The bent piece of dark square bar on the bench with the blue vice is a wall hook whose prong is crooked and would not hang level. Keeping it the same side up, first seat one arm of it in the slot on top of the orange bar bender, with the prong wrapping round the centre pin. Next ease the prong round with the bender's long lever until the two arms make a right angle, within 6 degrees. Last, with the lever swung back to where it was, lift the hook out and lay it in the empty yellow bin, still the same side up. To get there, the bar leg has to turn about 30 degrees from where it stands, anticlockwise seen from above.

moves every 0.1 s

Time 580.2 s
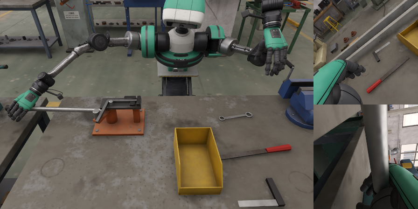C539 R332666427432569478509478403021t515528624i521565625m504565625r488565622l473567609e419606512 L604594427500600500499500600096t515512623i521394624m504394625r487393622l472396602e635614490

Rt503508499
hold
hold
Rt503508499
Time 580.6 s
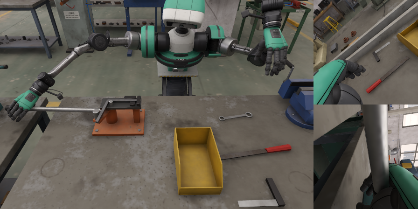C539 R332666427432569478509478403021t515529624i521565625m504565625r488565622l473567609e419606512 L604594426500600500499500600096t515512623i521394624m504394625r487393622l472396602e635614490

R509500483
hold
hold
R509500482
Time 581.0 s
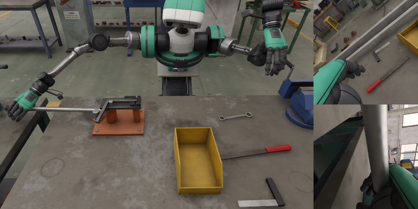C539 R332666427432569478509478403021t515529624i521565625m504565625r488565622l473567609e419606512 L604594427500600500499500600096t515512623i521394624m504394625r487393622l472396602e635614490

hold
hold
hold
hold
